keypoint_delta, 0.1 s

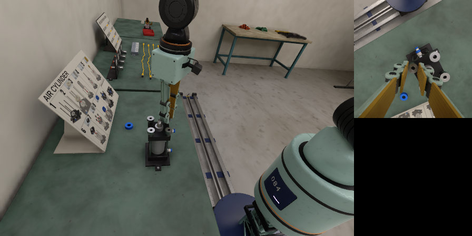R 14 395 483, 0 100 1, -47 1 -88, 26. Camera 1433, 8 64 76, 99 -12 0

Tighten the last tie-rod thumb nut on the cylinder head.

R500500500495500490506500510
